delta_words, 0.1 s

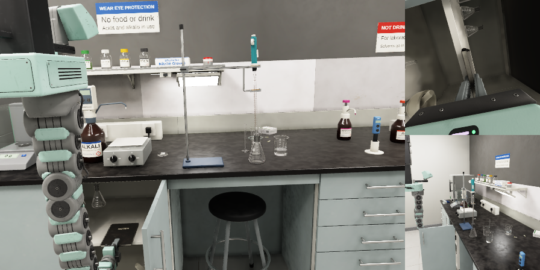R -451 828 1330, -1 1 100, 0 -100 1, 13. Base. Camera 1319, -1 22 98, 100 4 0

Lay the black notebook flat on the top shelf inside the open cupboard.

R down 1 near 1 tipaway 0 open 19 B500500500
